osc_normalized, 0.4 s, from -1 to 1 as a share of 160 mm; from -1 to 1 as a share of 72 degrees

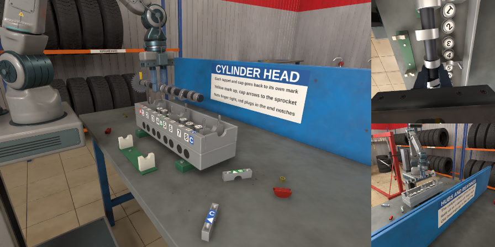R 428 -181 1022, 0 -6 -100, 100 0 0, 21. Base. Camera 78 -841 1156, 54 77 -34, 82 -57 -1

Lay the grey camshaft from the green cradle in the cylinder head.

[0.279, -0.001, -0.127, -0.012, 0.000, 0.002, 0.99, 0.000, 0.000, 0.000]
